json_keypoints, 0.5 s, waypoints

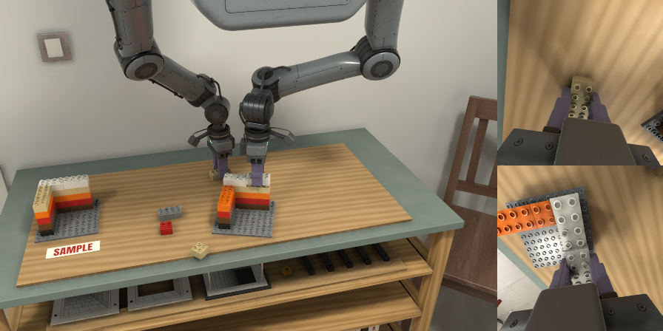R 185 -25 113, 0 0 -100, 92 -38 1, 31. L 386 38 30, 0 0 -100, -99 -13 0, 31. Base. Camera -861 287 787, 83 -23 -50, -27 -96 -1
{"right": {"points": [184.1, -24.7, 232.9, 161.2, -15.3, 112.7, 208.1, -34.8, 113.0]}, "left": {"points": [386.3, 38.0, 150.4, 361.0, 34.7, 30.4, 411.1, 41.5, 30.3]}, "base": [0.0, 0.0, 0.000]}

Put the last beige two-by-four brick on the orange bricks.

{"right": {"points": [182.1, -24.3, 228.9, 173.4, -20.7, 108.8, 192.0, -28.2, 108.9]}, "left": {"points": [385.2, 37.5, 149.4, 375.2, 36.2, 29.4, 395.3, 38.8, 29.4]}, "base": [-0.1, 0.3, 0.000]}
